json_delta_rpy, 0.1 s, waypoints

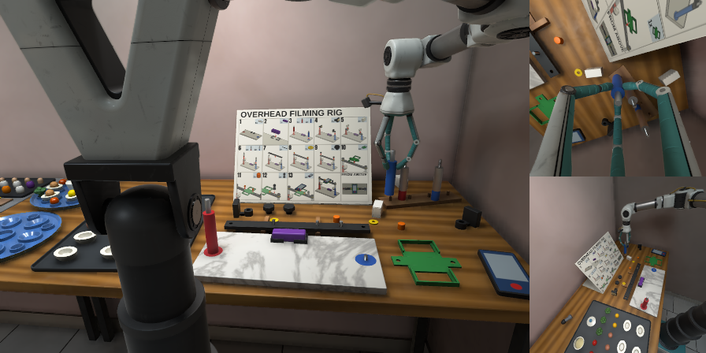R 580 -435 927, 1 0 -100, 60 -80 1, 21, tips 0 -17 199, 14 9 200, -15 9 199. Base. Camera -368 -224 1253, 92 15 -35, 14 -99 -5

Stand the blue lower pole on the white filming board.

{"arm": {"position": {"x": -74.9, "y": 65.2, "z": 18.8}, "rotation": {"roll": 0.0, "pitch": -0.2, "yaw": 23.0}, "grip": 0.04, "thumb": {"thumb_x": 0.0, "thumb_y": 12.0, "thumb_z": -4.0}, "index": {"index_x": -20.1, "index_y": -11.0, "index_z": -8.1}, "middle": {"middle_x": 18.2, "middle_y": -9.8, "middle_z": -7.0}}, "base": {"forward": 0.0, "left": -0.1, "turn_left": 0.0}}
